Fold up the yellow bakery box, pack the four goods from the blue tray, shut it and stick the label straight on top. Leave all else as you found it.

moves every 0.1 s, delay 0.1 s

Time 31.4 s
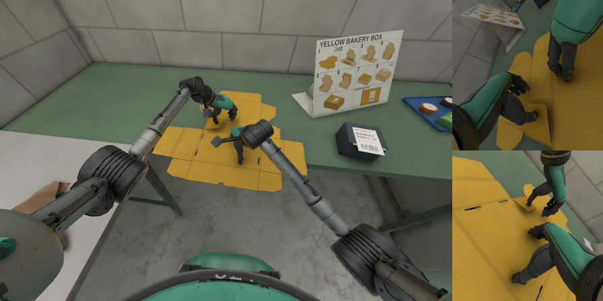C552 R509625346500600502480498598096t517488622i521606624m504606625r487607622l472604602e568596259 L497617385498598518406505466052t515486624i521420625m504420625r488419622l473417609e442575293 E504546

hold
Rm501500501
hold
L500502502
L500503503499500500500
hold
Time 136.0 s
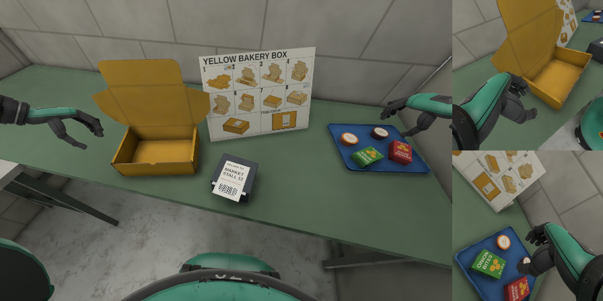C552 R628591343512597521461486591060t515509624i521585625m504585625r487585622l472587609e628535229 L396593335537591480453500412040t515481624i521426625m504426625r487425621l472423610e372528244 E504546

R488517514501483494500m500511500
R488517515502482493500l500506498
R488518514502483493500e496513519
R489517513502483493500
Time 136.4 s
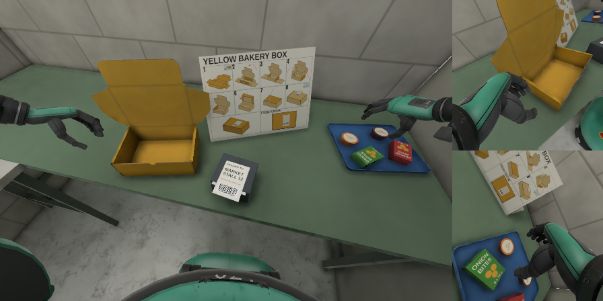C552 R623599348514596526438489578082t515498624i521596625m504595625r487596621l472596607e627541237 L396593335537591480453500412040t515481624i521426625m504426625r487425621l472423610e372528244 E504546

R489516513502483493500
R489516512502484494500
R493509508501490496500
hold
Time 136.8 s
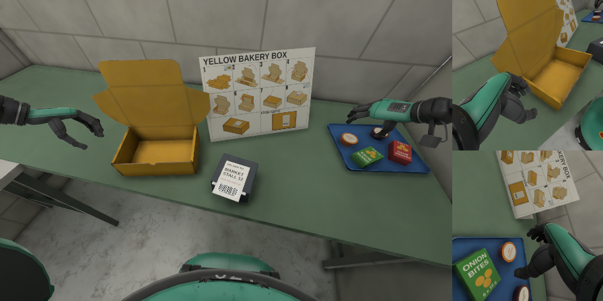C552 R619605353516594531422492562082t515498624i521596625m504596625r487596621l472597606e624547244 L396593335537591480453500412040t515481624i521426625m504426625r487425621l472423610e372528244 E504546

hold
hold
hold
R500514502t500505500i500497500m500496500r500496500
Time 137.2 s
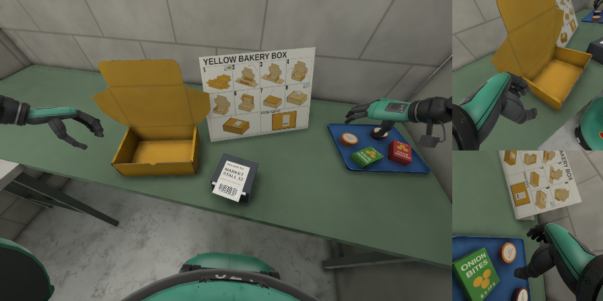C552 R619605353516594531422493562082t515498624i521596625m504596625r487596621l472597606e624547244 L396593335537591480453500412040t515481624i521426625m504426625r487425621l472423610e372528244 E504546

R500528503t500507500i500495500m500495500r500495500l500498501
R500532502i500495500m500495500r500495500
R501526501t500506500i500495500m500495500r500495500l500498501
R500523501t500506500i500495500m500495500r500495500l500496501
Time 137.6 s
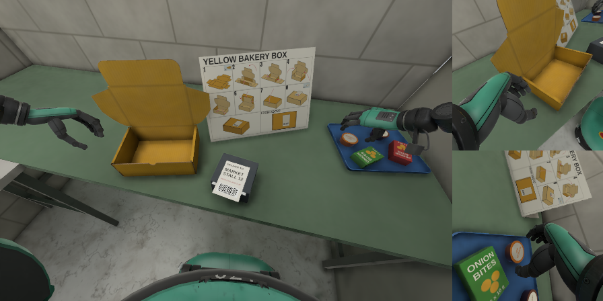C552 R619616354516594531422493562070t515505624i521590625m504590625r487590621l472595607e622551246 L396593335537591480453500412040t515481624i521426625m504426625r487425621l472423610e372528244 E504546

R500521500t500506500i500495500m500495500r500495500l500496502
R500513500t500505500i500495500m500495500r500495500
Rt500505500i500495500m500495500r500495500l500493501
R500500500i500495500m500495500r500495500l500493501
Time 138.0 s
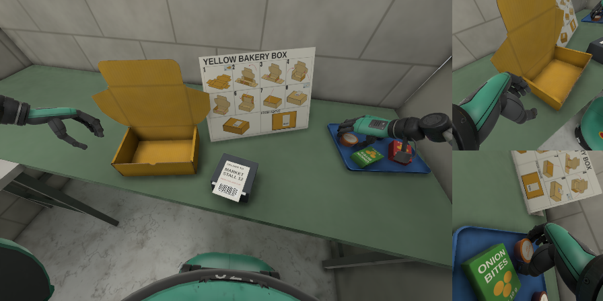C552 R619622354516594531422492562057t515512624i521584625m504583625r487584621l472589609e621554248 L396593335537591480453500412040t515481624i521426625m504426625r487425621l472423610e372528244 E504546

Rt500504500i500495500m500495500r500495500l500494500
Rt500499500i500495500m500495500r500495500l500495500
Rt500503500i500499500m500501500r500496500l500494500
Rt500508500i500498500m500501500
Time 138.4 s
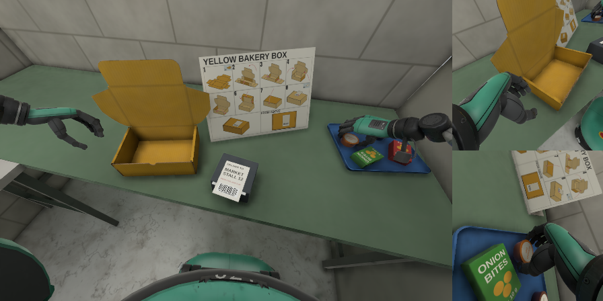C552 R619622354516594531422492562053t515511624i521580625m504580625r487578621l473581609e621554248 L396593335537591480453500412040t515481624i521426625m504426625r487425621l472423610e372528244 E504546

Rt500514499i500497500m500500499
Rt501512499i500495500m500497500
Ri500493499m500495499r500498500l500498500
Ri500492499m500494500
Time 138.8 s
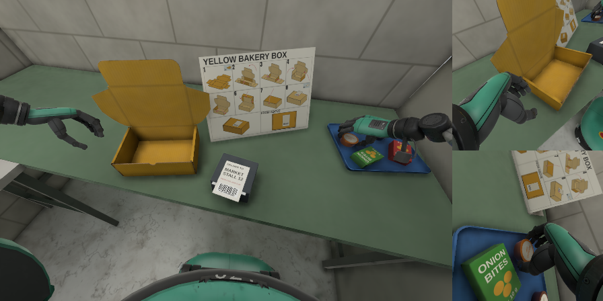C552 R619622354516594531422492562051t515515624i521581626m504582625r487577621l473578609e621554248 L396593335537591480453500412040t515481624i521426625m504426625r487425621l472423610e372528244 E504546

Rt500510499i500492499r500498500
R500497500
R500481500
R498464499e507483493
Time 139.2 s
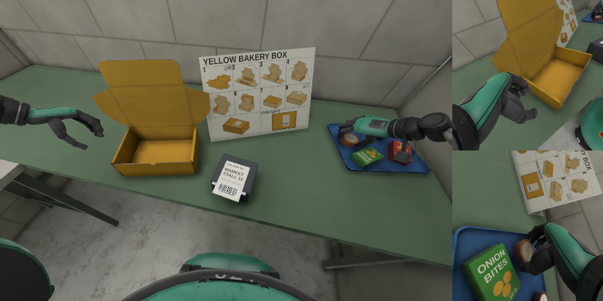C552 R619619354516594531422493562051t515515624i521580625m504581626r487575622l473577609e622553247 L396593335537591480453500412040t515481624i521426625m504426625r487425621l472423610e372528244 E504546

R492452497e509478491
R482452495500498500500e508480490
R464464492500495500500e506485490
R447480489500494500500
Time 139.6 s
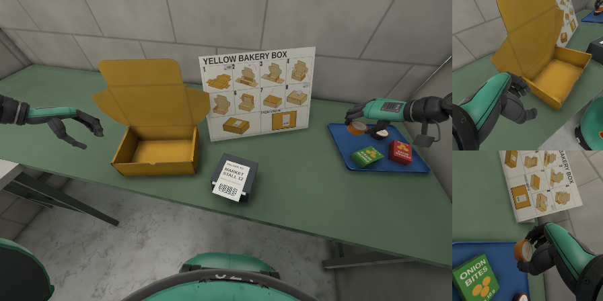C552 R611601352515594532420493560051t515515624i521580625m504581626r487575622l473577609e625544243 L396593334537591480453500412040t515481624i521426625m504426625r487425621l472423610e372528244 E504546

R438490488499493501500
R436494487499493501500
R436495487500492501500
R436496487500492500500
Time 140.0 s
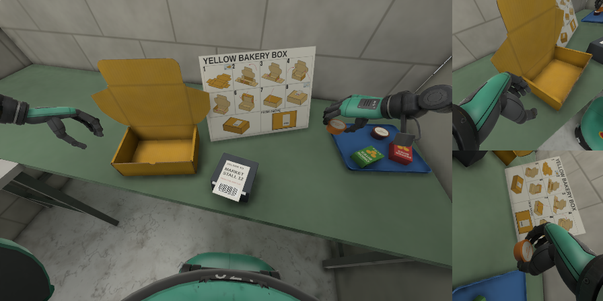C552 R585598347512594533415493552051t515515624i521580625m504581626r487575622l473577609e625544242 L396593334537591480453500412040t515481624i521426625m504426625r487425621l472423610e372528244 E504546

R436496487500493500500
R436495487500493501500
R436495487500492501500e492507519
R436496487499492500500
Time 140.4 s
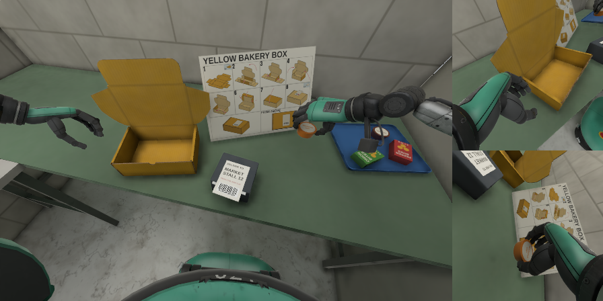C552 R558596342508594534410492543051t515515624i521580625m504581626r487575622l473577609e623547248 L396593334537591480453500412040t515481624i521426625m504426625r487425621l472423610e372528244 E504546

R436495487500493500500
R436496486500493501500
R436496487500493501500
R436496489500493500500
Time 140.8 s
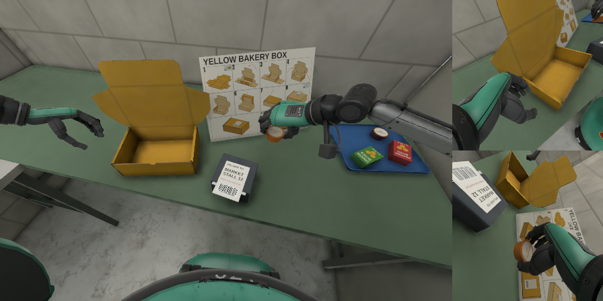C552 R531595337505594534406492534051t515515624i521580625m504581626r487575622l473577609e616553260 L396593335537591480453500412040t515481624i521426625m504426625r487425621l472423610e372528244 E504546

R436496490500493500500e470513537
R436497492500493500500e466511537
R436499493500493500500e461511536
R435499495500493500500e456510534
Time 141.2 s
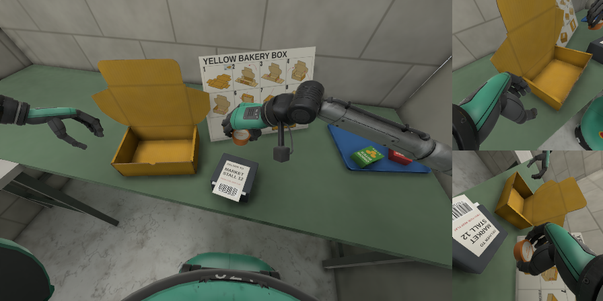C552 R504593334502594535403493524051t515515624i521580625m504581626r487575622l473577609e602558275 L396593335537591480453500412040t515481624i521426625m504426625r487425621l472423610e372528244 E504546

R435500496500494500500e452508532
R435500497500494501500
R436501498500494501500t501511499
R436501499500494501500
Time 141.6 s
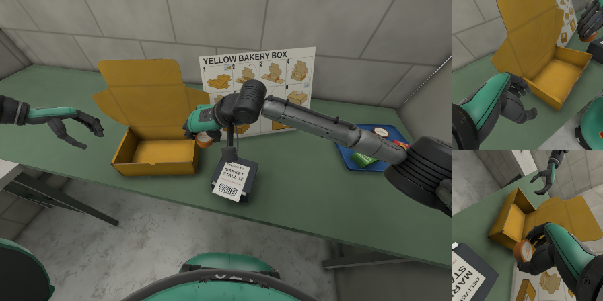C552 R477594333498594534401493516051t515515624i521580625m504581626r487575622l473577609e580561288 L396593335537591480453500412040t515481624i521426625m504426625r487425621l472423610e372528244 E504546

R436501499501494500500
R435501499501494500500
R435501499500494501500e442492509
R437503499500494501500e445481507
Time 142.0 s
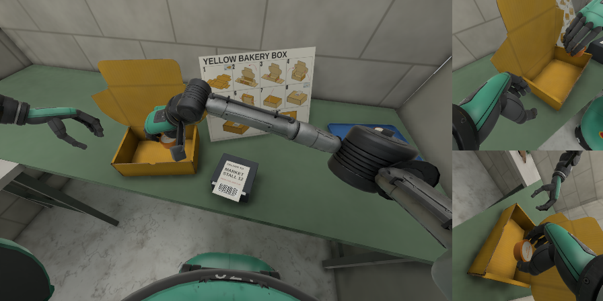C552 R450594332496594534400493507051t516515624i521580625m504581626r487575622l473577609e556560293 L396593335537591480453500412040t515481624i521426625m504426625r487425621l472423610e372528244 E504546

R447513498501495501500e455478505
R460525498501497501500e465490498
R479538497e479508494
R492542496
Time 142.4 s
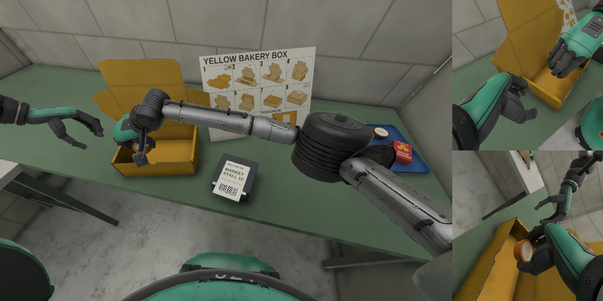C552 R432604331494594534400493502051t516515624i521580625m504581626r487575622l473577609e540555293 L396593335537591480453500412040t515481624i521426625m504426625r487425621l472423610e373528244 E504546

R500542497500500501500
R500535498
R500528498e497517491
R500520499
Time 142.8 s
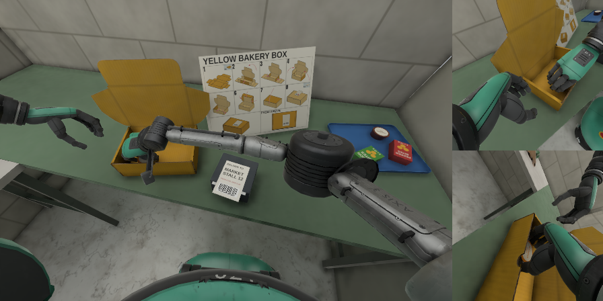C552 R431619329494594534400493501051t516515625i521580625m504581626r487575622l473577609e538563290 L396593335537591480453500412040t515481624i521426625m504426625r487425621l472423610e372528244 E504546

R501511500
hold
hold
hold
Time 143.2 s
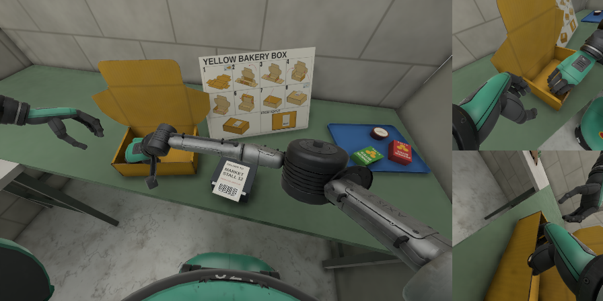C552 R431621329493594534400492501051t516515624i521580625m504581626r487575622l473577609e537564289 L396593335537591480453500412040t515481624i521426625m504426625r487425621l472423610e372528244 E504546

hold
Rt500506500i500497500m500498500
R501501501t500501500i500500501m500499500
R500500501t500499500i500501500m500501500r500501500l500501500
Rt500499500i500502500m500502500r500502500l500502500
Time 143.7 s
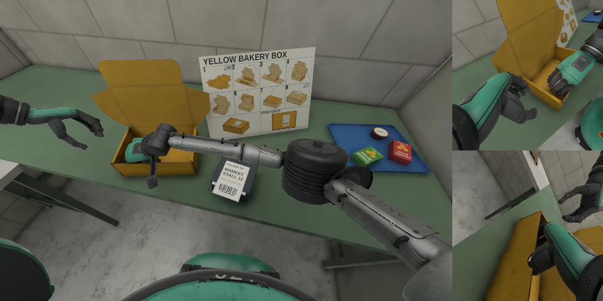C552 R431621329493594534400492501053t515514625i521581626m504581626r487575622l473577609e537564289 L396593335537591480453500412040t515481624i521426625m504426625r487425621l472423610e372528244 E504546

R501499500t500498500m500503500r500503500l500503500
R501496500t500498500i500503500m500503500r500504500l500504500
R501482501t500490500i500508500m500508500r500513500l500513499
R501467502t500486500i500513500m500512500r500517500l500516497
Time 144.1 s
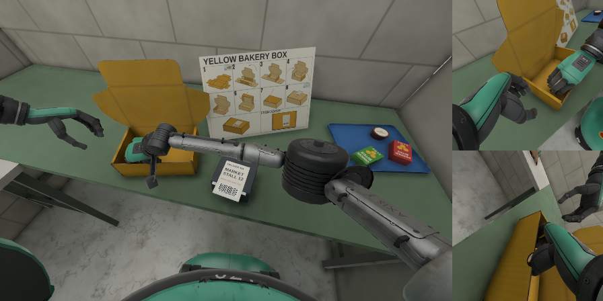C552 R432620329494594534400493502058t515511625i521584626m504584626r487579622l473581609e538563290 L396593335537591480453500412040t515481624i521426625m504426625r487425621l472423610e372528244 E504546

R502457503i500510500r500515500l500513497
R504455503e508474512
R518460503502503499500e520470515
R534469503504507498500e534478512
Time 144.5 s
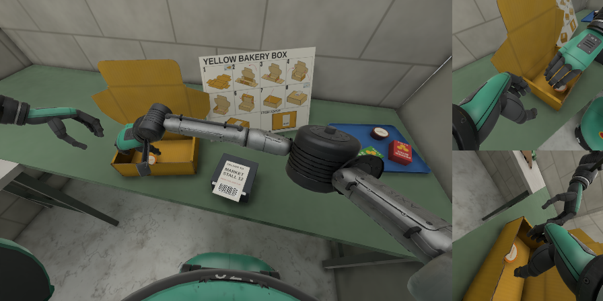C552 R433603331494594535400492502082t515498625i521595626m504596626r487596622l472597606e543554294 L396593335537591480453500412040t515481624i521426625m504426625r487425621l472423610e372528244 E504546

R550483502505511498500e546495506
R560492501506513498500e552505499
R565498501507514497500
R565498501507514497500
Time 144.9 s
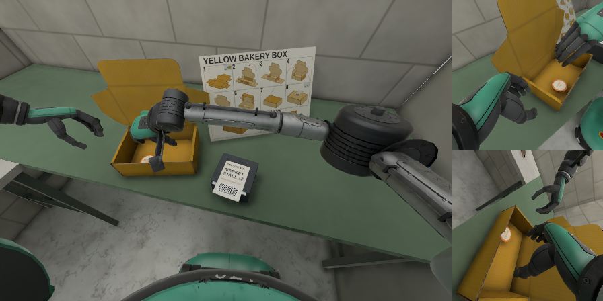C552 R454596332502590543402494517083t515498625i521595626m504596626r487596622l472597606e564553295 L396593335537591480453500412040t515481624i521426625m504426625r487425621l472423610e372528244 E504546

R565499501507514497500
R565498502507514497500
R565499502507514497500e546499483
R565499502507515497500e544497481
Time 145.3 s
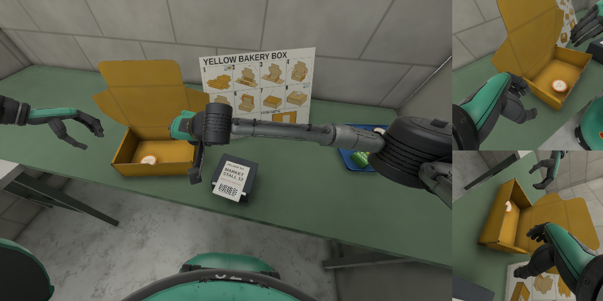C552 R482594333514585551407494536083t515498625i521595626m504596626r487596622l472597606e584554289 L396593335537591480453500412040t515481624i521426625m504426625r487425621l472423610e372528244 E504546

R565500503506515497500e542497477
R565500505505514497500e541496473
R565501507504514497500e539495471
R564503509503514498500e536493470
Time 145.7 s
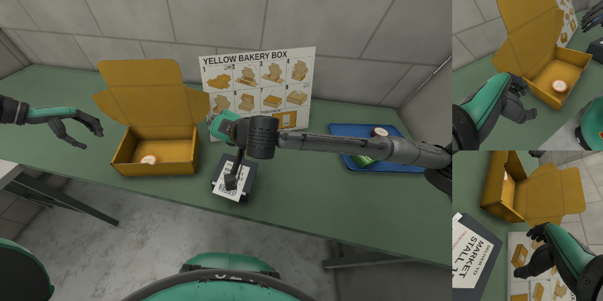C552 R509593335527580554416493553083t515498625i521595626m504596626r487596622l472597606e602552278 L396593335537591480453500412040t515481624i521426625m504426625r487425621l472423610e372528244 E504546

R564504510502514499500
R563504512501513499500
R563505513501513499500
R563505514500513499500
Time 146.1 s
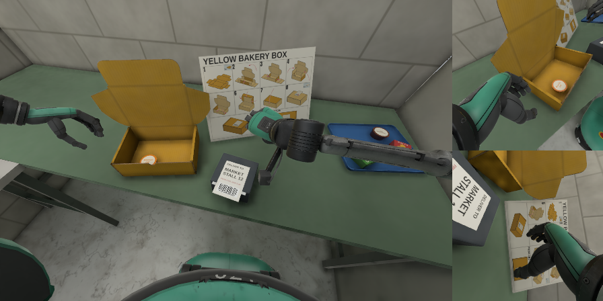C552 R536595339538578550427492568083t515498625i521595626m504596626r487596622l472597606e615549264 L396593335537591480453500412040t515481624i521426625m504426625r487425621l472423610e372528244 E504546

R563505514500513500500
R563504515500512500500e516488474
R563505515500512500500e513488477
R563505515500513500500e510490480
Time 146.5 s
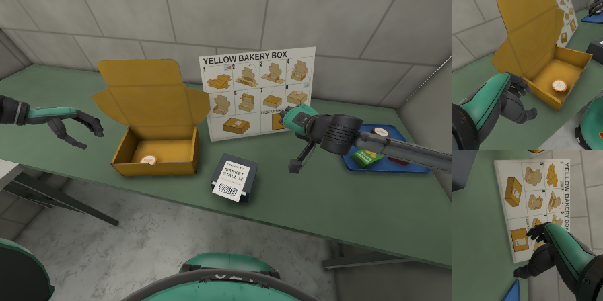C552 R563597345547578542441492580083t515498625i521595626m504596626r487596622l472597606e622545253 L396593334537591480453500412040t515481624i521426625m504426625r487425621l472423610e372528244 E504546

R563505514500513500500
R563505514500512500500
R563505515500512500500
R563504515501513500500
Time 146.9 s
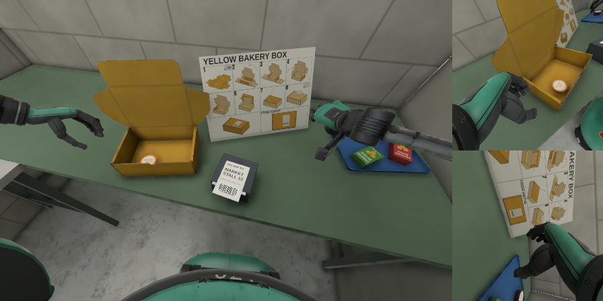C552 R590600350553578533456493590083t515498625i521595626m504596626r487596622l472597606e624543247 L396593335537591480453500412040t515481624i521426625m504426625r487425621l472423610e372528244 E504546

R563505515500513500500
R562505515500512500500
R563504515500512499500
R563504514501513499500e498499508
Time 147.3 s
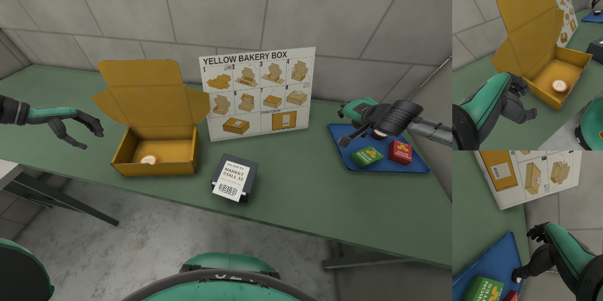C552 R616602356558578522473493596083t515498625i521595626m504596626r487596622l472597606e624543246 L396593335537591480453500412040t515481624i521426625m504426625r487425621l472423610e372528244 E504546

R563504515501513500500
R562504515501512500500
R556504513500511500500
R547503511500509500500
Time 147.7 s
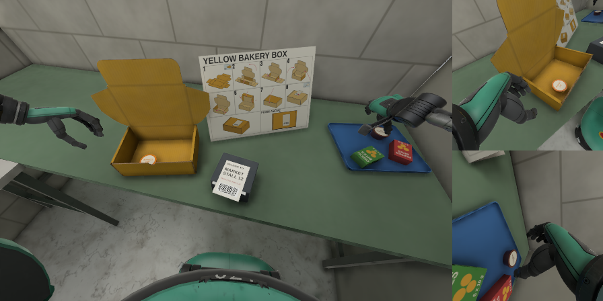C552 R643604361562578511491493599083t515498625i521595626m504596626r487596622l472597606e622543252 L396593334537591480453500412040t515481624i521426625m504426625r487425621l472423610e372528244 E504546

R527501507501505500500
R509500503501502499500
hold
R498499500
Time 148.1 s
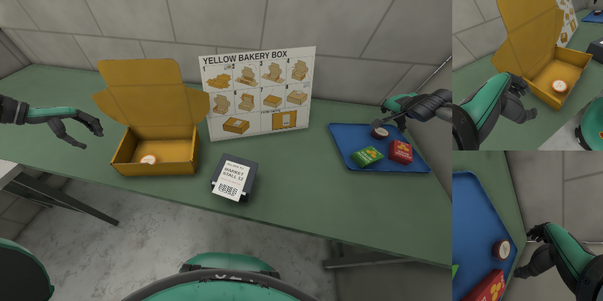C552 R653605363563578507498492600083t515498625i521595626m504596626r487596622l472597606e621544255 L396593334537591480453500412040t515481624i521426625m504426625r487425621l472423610e372528244 E504546

hold
hold
R502514500t500502500i500498500m500498500r500497500l500498501
R503527499t500504500i500496500m500496500r500495500l500496502
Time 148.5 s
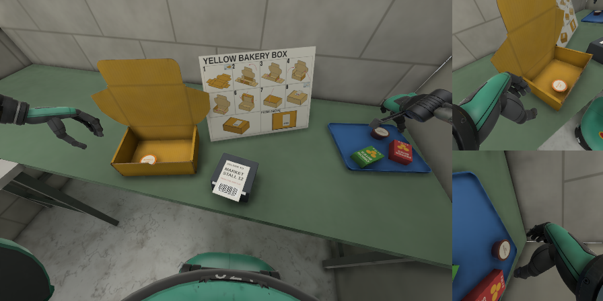C552 R652605364563577508498492600083t515498625i521595626m504596626r487596622l472597606e621545255 L396593334537591480453500412040t515481624i521426625m504426625r487425621l472423610e372528244 E504546

R502531499
R502526500t499504500i500496500m500496500r500495500l500496502
R501524500t499504500i500496500m500496500r500495500l500496501
R500521499m500495500r500495500l500496501
